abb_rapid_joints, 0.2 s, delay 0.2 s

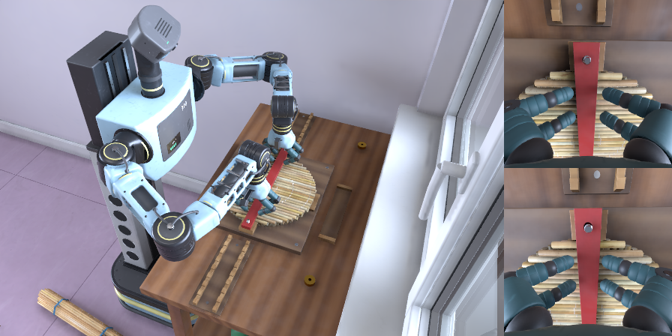R joints 82 35 -79 114 85 -98 -102, 405 -80 26, 3 0 -100, -100 0 -3, 31, tips 19 -24 109, 19 24 109, -19 24 109, -19 -24 109. L joints 78 48 -74 120 85 -100 -109, 406 146 29, 2 0 -100, 100 0 2, 32, tips 19 24 109, 19 -25 109, -19 -24 109, -19 24 109. Torso joints 542. Base. Camera 711 -888 1048, -26 66 -70, 93 37 1
T_ROB_R: MoveAbsJ [81.6,34.7,-78.8,114.5,84.6,-98.5,-101.5], vmax, fine, tool0;
T_ROB_R: g_MoveTo 31.3;
T_ROB_R: Set_thumb [18.6,-23.7,108.9];
T_ROB_R: Set_index [18.6,23.9,109.0];
T_ROB_R: Set_middle [-18.6,23.8,109.2];
T_ROB_R: Set_ring [-18.6,-23.6,108.7];
T_ROB_L: MoveAbsJ [78.1,47.6,-74.0,119.9,85.1,-99.5,-109.2], vmax, fine, tool0;
T_ROB_L: g_MoveTo 32.3;
T_ROB_L: Set_thumb [18.6,23.9,108.8];
T_ROB_L: Set_index [18.6,-24.6,109.4];
T_ROB_L: Set_middle [-18.6,-24.0,109.3];
T_ROB_L: Set_ring [-18.6,23.6,109.1];
Set_torso [542.5];
Set_base [0.0,0.0,0.0];

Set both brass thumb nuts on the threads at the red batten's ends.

T_ROB_R: MoveAbsJ [86.4,36.8,-76.5,104.8,89.0,-101.3,-110.7], vmax, fine, tool0;
T_ROB_R: g_MoveTo 24.8;
T_ROB_R: Set_thumb [18.6,-21.7,108.4];
T_ROB_R: Set_index [18.6,20.9,108.0];
T_ROB_R: Set_middle [-18.6,20.3,108.2];
T_ROB_R: Set_ring [-18.6,-20.6,107.7];
T_ROB_L: MoveAbsJ [81.8,50.1,-70.7,107.5,87.2,-102.8,-112.1], vmax, fine, tool0;
T_ROB_L: g_MoveTo 25.8;
T_ROB_L: Set_thumb [18.6,21.9,108.3];
T_ROB_L: Set_index [18.6,-21.6,107.9];
T_ROB_L: Set_middle [-18.6,-20.5,107.8];
T_ROB_L: Set_ring [-18.6,20.6,107.6];
Set_torso [537.8];
Set_base [-0.1,0.0,0.0];
